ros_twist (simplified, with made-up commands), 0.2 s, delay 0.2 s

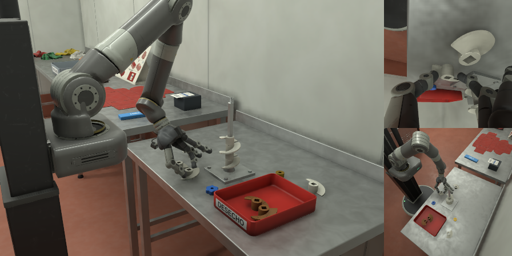R 441 87 34, 29 -50 -82, 90 43 5, 44, tips 0 -34 176, 30 125 157, 0 33 178, -30 122 160. Camera -141 -956 610, 47 82 -33, 86 -50 -1

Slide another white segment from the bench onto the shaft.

twist: {linear: {x: 0.000, y: 0.000, z: 0.000}, angular: {x: 0.00, y: 0.00, z: 0.00}}
gripper: {position: 0.013}
thumb: {thumb_x: 0.000, thumb_y: 0.026, thumb_z: 0.000}
index: {index_x: 0.000, index_y: 0.000, index_z: 0.000}
middle: {middle_x: 0.000, middle_y: -0.030, middle_z: 0.000}
ring: {ring_x: 0.000, ring_y: 0.000, ring_z: 0.000}
